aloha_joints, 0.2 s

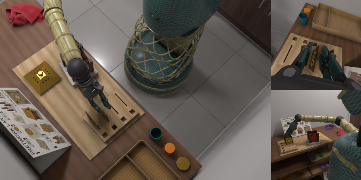R joints 99 23 93 87 112 58 -22, 807 175 149, 7 65 -76, 99 -11 0, 30. Torso joints 485. Camera 1115 534 1506, -32 -21 -92, -65 76 6
[1.730, 0.400, 1.623, 1.522, 1.962, 1.019, -0.379, 0.27, 0.485]

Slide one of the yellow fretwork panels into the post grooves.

[1.709, 0.401, 1.610, 1.531, 1.945, 0.996, -0.381, 0.27, 0.485]
